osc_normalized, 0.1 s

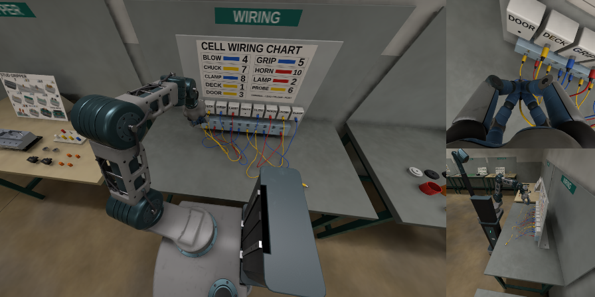R 145 -496 218, -1 -41 -91, -92 36 -15, 5, tips 0 -8 154, 9 0 154, 0 15 155, -14 0 155. Base. Head -83 52. Camera -50 89 735, 7 -62 -78, -99 -12 0

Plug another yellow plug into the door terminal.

[0.067, -0.073, -0.017, -0.090, -0.075, -0.104, 1.00, 0.000, 0.000, 0.000, 0.000, 0.000, 0.000, 0.000, 0.000, 0.000, 0.000, 0.000, 0.000, 0.000, 0.000, 0.000, 0.000, 0.000]
